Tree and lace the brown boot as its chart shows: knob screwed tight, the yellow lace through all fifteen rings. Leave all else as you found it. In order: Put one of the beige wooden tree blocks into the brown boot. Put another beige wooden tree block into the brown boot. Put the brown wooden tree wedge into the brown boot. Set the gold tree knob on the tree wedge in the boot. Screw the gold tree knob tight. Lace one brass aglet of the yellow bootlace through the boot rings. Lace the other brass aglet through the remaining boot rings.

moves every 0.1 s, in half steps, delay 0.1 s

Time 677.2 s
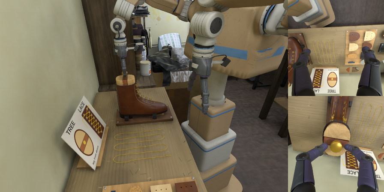C531 R472587454501600500530500405041t500471646i500529646e498496499 L545578371500600500508500400126t500575646i500426647e580499334

R504496501500390500500
R503498502500392500500e498508496
R503498502500390500500
R503498502498392499500e500504497
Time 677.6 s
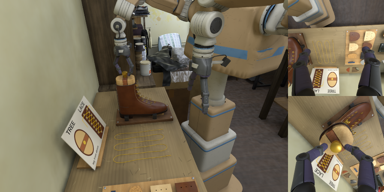C531 R472587454501600500591500458041t500471646i500529646e498496499 L545578371500600500508500400126t500575646i500426647e580499334

R503496502498392499500
R503498502500390500500e499506494
R503498502499390502500
R503498502499390502500e500504497
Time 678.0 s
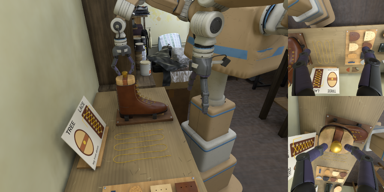C531 R473587454501600500592499538041t500471646i500529646e498495499 L545578371500600500508500400126t500575646i500426647e580499334

R502496501500392500500e499508494
R502498501500392500500
R503498502500392500500e501502496
R503498502500390500500
